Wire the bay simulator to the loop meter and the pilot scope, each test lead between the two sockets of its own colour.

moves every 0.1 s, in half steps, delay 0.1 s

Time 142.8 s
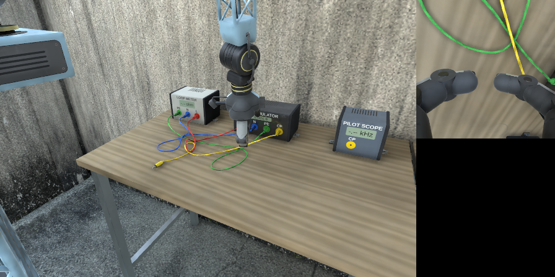C528 R520605438510598516536482592017t500479658i530622659m500520660r470625657e494424410

R433502469491576509500
R433502469494574509500
R433502472495574511500
R429502477497574510500
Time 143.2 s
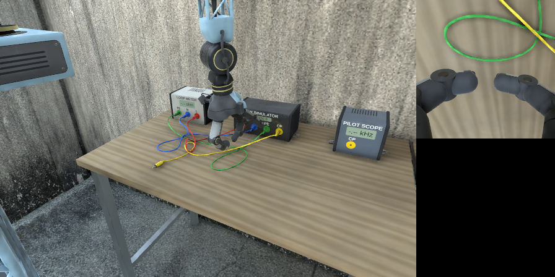C528 R508605432511599506574488566017t500479658i530622659m500520660r470625657e490422419

R424504483499576508500
R418504492500576507500
R413506499500576507500
R407508510501574504500
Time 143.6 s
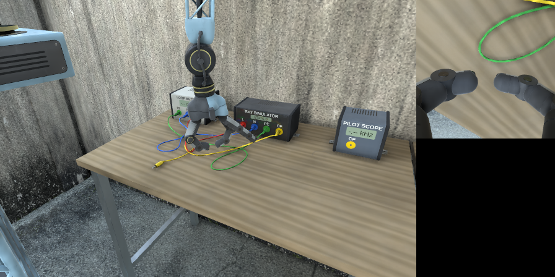C528 R491606428507600501599493512017t500479658i530622659m500520660r470625657e488422422

R399510521501576504500
R393512530501576502500e522530496
R394514534501574502500
R398524533501568502500
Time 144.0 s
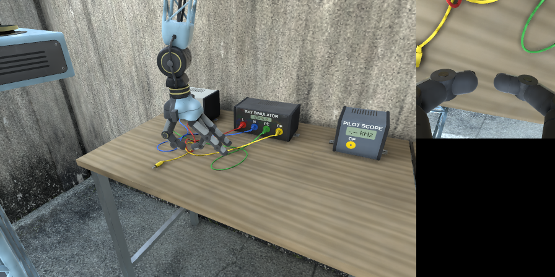C528 R474608432505600498594495465017t500479658i530622659m500520660r470625657e490425423

R410534532501560502500
R437542525501540502500
R466540517501522502500
R487526509
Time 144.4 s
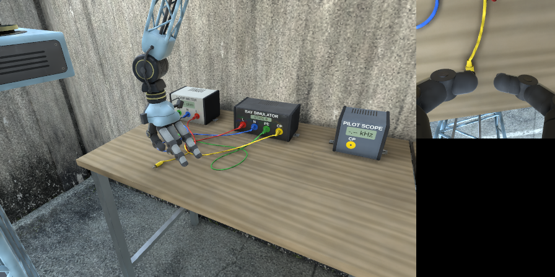C528 R455615438503600496570495429017t500479658i530622659m500520660r470625657e498442424

R495510503
hold
R499500498500500500500
hold
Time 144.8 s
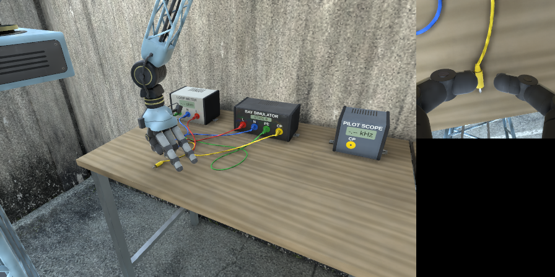C528 R454617439503600497569496428017t500479658i530622659m500520660r470625657e499444424

R497510502500494500500
R495526506500486500500
R493538507500482500500
R495536506500486500500
